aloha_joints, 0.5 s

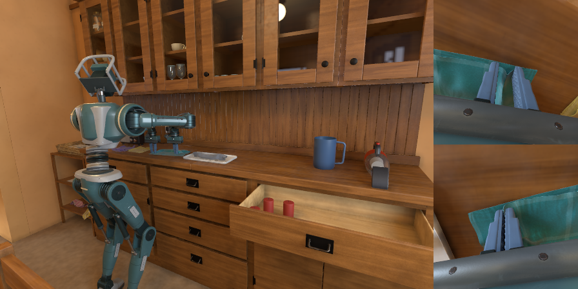R joints 84 35 -95 96 -96 82 -128, 474 -141 208, 1 0 -100, -17 99 0, 2. L joints 83 22 -95 98 82 -84 86, 431 42 208, 0 0 -100, -17 99 0, 21. Torso joints 438. Base. Camera -834 -1260 599, 85 50 -20, 50 -86 -3
[1.450, 0.386, -1.651, 1.711, 1.439, -1.464, 1.504, 0.19, 1.471, 0.619, -1.661, 1.680, -1.676, 1.427, -2.239, 0.02, 0.438, 0.000, 0.000, 0.000]

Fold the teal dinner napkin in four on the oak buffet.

[1.448, 0.429, -1.650, 1.747, 1.435, -1.463, 1.503, 0.45, 1.471, 0.647, -1.660, 1.679, -1.674, 1.426, -2.267, 0.41, 0.438, 0.000, 0.000, 0.000]
